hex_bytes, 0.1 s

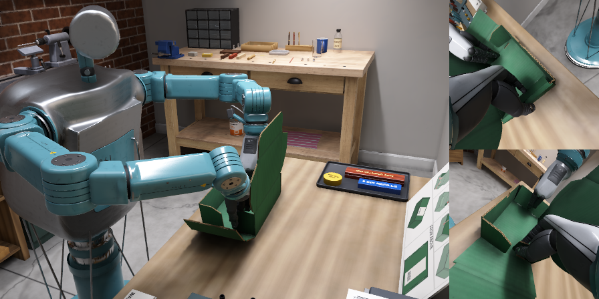R 10 534 801, -9 99 6, 49 0 87, 0, tips 17 39 124, 17 50 125, 6 46 61. L 64 519 983, 22 90 38, 33 -43 84, 16, tips 14 -26 124, 14 -71 125, 6 -43 74. Base. Camera 563, -2 40 92, 100 4 0

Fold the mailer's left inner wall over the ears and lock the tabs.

800800800800800800FFF80080080080080080080080080080280A80A7DC807800FC2800800800800800800800800800800800800
